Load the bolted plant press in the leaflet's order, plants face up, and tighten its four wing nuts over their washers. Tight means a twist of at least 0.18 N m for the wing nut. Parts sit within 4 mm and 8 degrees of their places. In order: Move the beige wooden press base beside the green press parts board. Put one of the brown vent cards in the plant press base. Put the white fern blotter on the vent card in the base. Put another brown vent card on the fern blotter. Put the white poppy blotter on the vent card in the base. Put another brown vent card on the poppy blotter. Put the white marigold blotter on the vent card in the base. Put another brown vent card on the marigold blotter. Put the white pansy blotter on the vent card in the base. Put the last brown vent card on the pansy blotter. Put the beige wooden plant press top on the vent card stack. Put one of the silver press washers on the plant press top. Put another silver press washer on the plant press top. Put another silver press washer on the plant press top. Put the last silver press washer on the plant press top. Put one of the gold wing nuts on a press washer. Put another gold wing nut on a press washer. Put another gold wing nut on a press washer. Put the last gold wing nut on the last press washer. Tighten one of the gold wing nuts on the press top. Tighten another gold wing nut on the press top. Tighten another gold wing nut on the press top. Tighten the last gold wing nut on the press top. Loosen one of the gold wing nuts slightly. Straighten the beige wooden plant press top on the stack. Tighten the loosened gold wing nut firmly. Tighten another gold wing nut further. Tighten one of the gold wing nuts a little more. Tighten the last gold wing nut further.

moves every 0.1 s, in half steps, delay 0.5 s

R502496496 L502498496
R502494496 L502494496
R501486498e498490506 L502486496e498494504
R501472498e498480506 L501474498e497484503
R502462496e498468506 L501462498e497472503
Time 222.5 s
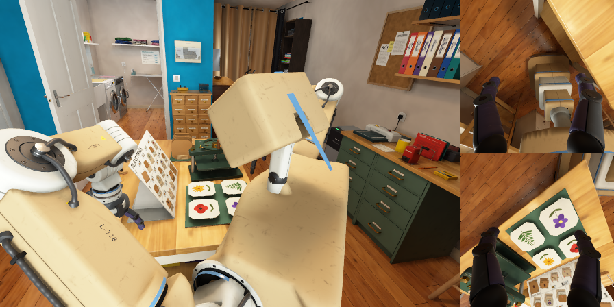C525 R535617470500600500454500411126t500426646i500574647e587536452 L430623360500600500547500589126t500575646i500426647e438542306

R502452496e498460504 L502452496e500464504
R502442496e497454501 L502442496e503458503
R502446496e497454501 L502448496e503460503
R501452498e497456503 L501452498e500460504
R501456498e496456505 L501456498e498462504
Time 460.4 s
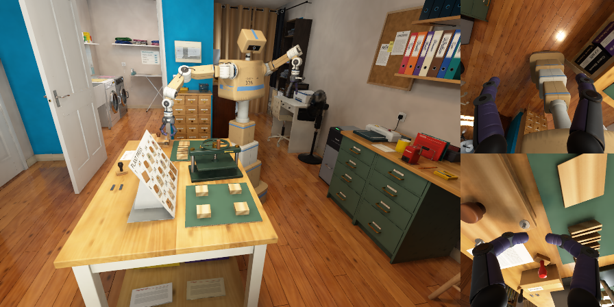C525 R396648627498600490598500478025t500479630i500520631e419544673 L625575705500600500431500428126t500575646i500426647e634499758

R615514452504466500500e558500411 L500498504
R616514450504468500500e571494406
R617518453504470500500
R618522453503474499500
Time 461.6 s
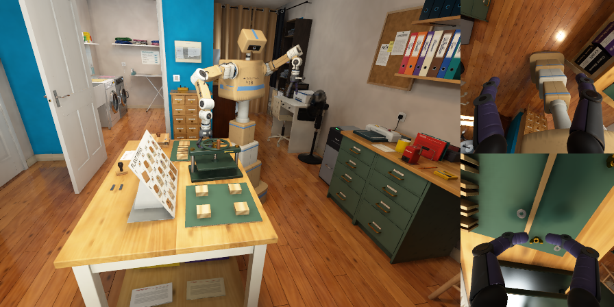C525 R469658595500600500588500547025t500479630i500520631e457547629 L625575705500600500431500428126t500575646i500426647e634499758

hold
hold
hold
hold
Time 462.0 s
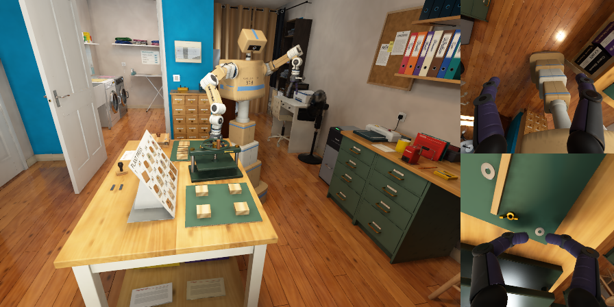C525 R482662589500600500585499553025t500479630i500520631e467551626 L626575705500600500431500428126t500575646i500426647e634499758

R498504506
R496512505497500501500
R496522505
R497526503
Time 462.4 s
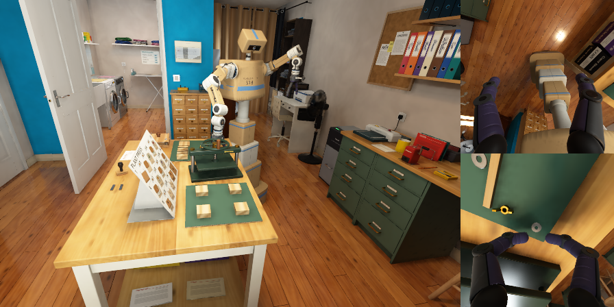C525 R484663588500600501585499553025t500479630i500520631e470552625 L625575705500600500431500428126t500575646i500426647e634499758

R498522504
R498512504t500507500i500495500
R500504504
Ri500495500
Rt500502500i500495500
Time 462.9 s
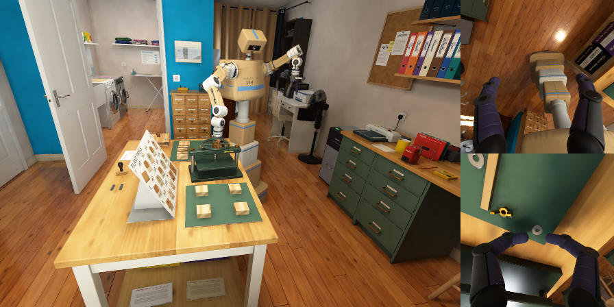C525 R484666588500600500585500553025t500479630i500520631e471554625 L625575705500600500431500428126t500575646i500426647e634499758

Rt500497500i500499500
Rt500499499i500497498
Rt500501498i500496497
Rt500503499i500495498
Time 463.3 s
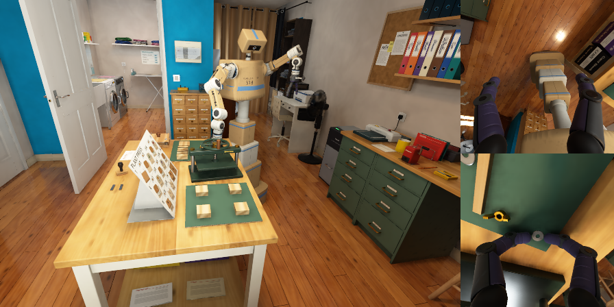C525 R483669588500600500585500553017t500484630i500517631e472557626 L625575705500600500431500428126t500575646i500426647e634499758

hold
hold
R498496504
R498490504
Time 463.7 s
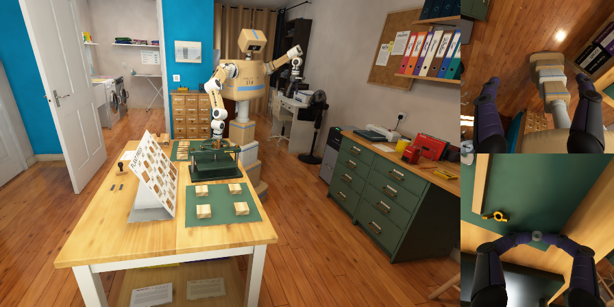C525 R484670588500600500585500553014t500484630i500514630e472557626 L625575705500600500431500428126t500575646i500426647e634499758

R495480507
R475458518
R452438532
R426430550
R410432561
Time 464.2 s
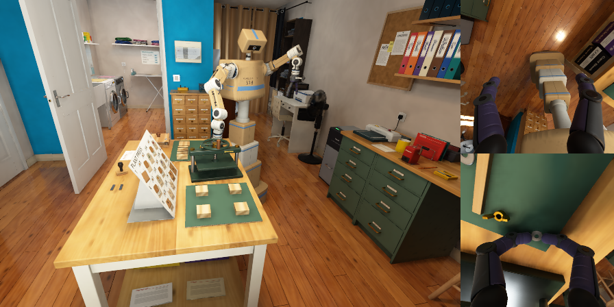C525 R483670588500600499585500553014t500484630i500514630e472557626 L625575705500600500431500428126t500575646i500426647e634499758

R398440569
R399450571
R394460573
R396468574
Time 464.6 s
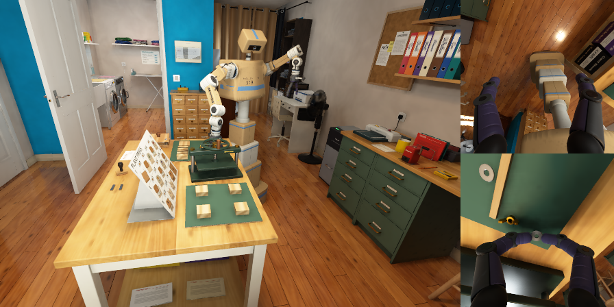C525 R479663591500600499585501553014t500484630i500514630e463550627 L625575705500600500431500428126t500575646i500426647e634499758

R393472577
R392476579e441480586
R393482577e454480581
R395486578e461478579
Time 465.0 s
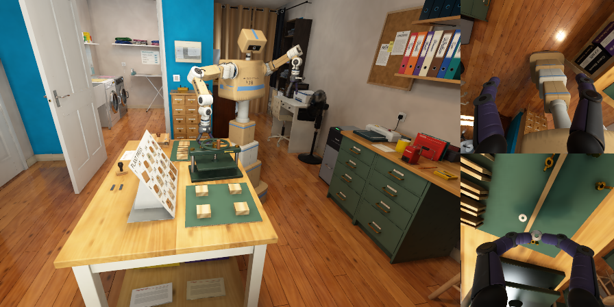C525 R459651604500600499585501553013t500484630i500514630e440542640 L625575705500600500431500428126t500575646i500426647e634499758

R392488579e470478572
R391490581e478480564
R393492582e484486556
R396494580e488492551
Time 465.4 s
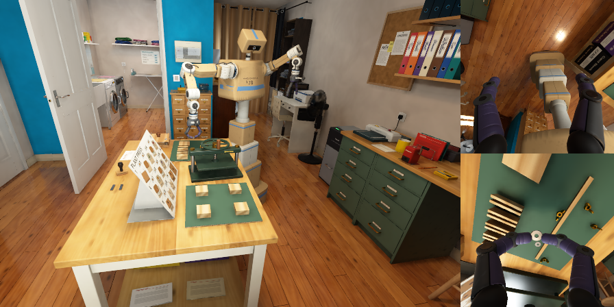C525 R435645620500600499585500553013t500484630i500514630e423537662 L625575705500600500431500428126t500575646i500426647e634499758

R398498579e491500544
R402500576
R412500568
R428502555
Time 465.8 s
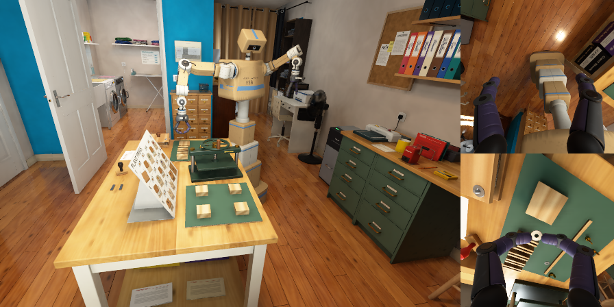C525 R416644634500600499585500553013t500484630i500514630e419533673 L625575705500600500431500428126t500575646i500426647e634499758

R449502540
R467500528
R483498515
hold
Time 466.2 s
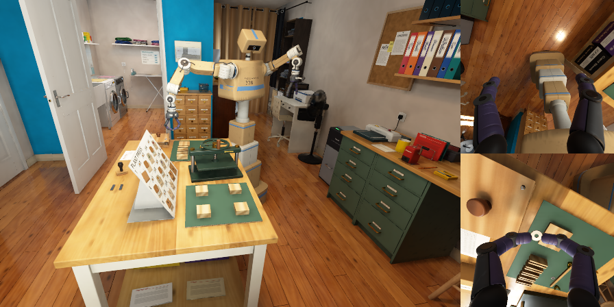C525 R395643650500600500585500553013t500484630i500514630e416532683 L625575705500600500431500428126t500575646i500426647e634499758

hold
hold
hold
R498510504
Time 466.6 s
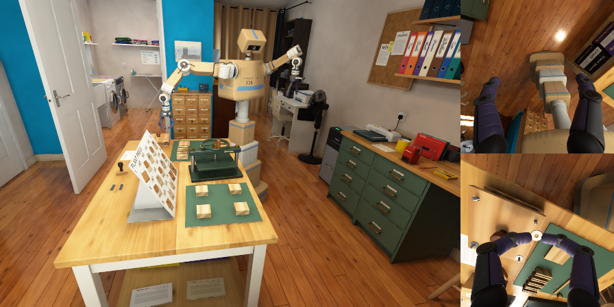C525 R383644658500600499585500553013t500484630i500514630e416535685 L625575705500600500431500428126t500575646i500426647e634499758

R498522504e499530497
R500528504e499538502
R500526504t500504498e501538503
R500518504502500501500e503530499
R501508503e502520496
